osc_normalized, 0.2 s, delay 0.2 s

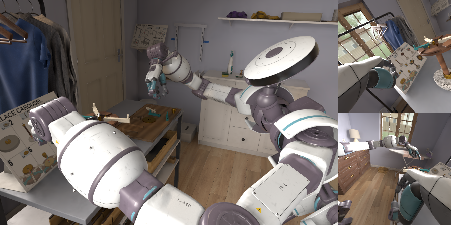R 572 -239 1097, -32 22 -92, 49 87 4, 15, tips 24 33 133, 25 84 135, 9 54 93. L 912 201 1064, 24 -24 -94, -66 67 -33, 0, tips 45 -96 117, 40 -136 150, 7 -49 81. Base. Camera 538 864 1469, 0 -93 -37, -100 -1 4

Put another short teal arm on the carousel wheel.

[-0.077, -0.276, -0.087, 0.019, 0.027, -0.167, 0.74, 0.000, 0.000, 0.000, 0.000, 0.000, 0.000, 0.000, 0.000, 0.000, 0.000, 0.000, 0.000, 0.000, 0.000, 0.000, 1.00, 0.000, 0.000, 0.000, 0.000, 0.000, 0.000, 0.000, 0.000, 0.000, 0.000, 0.000, 0.000]
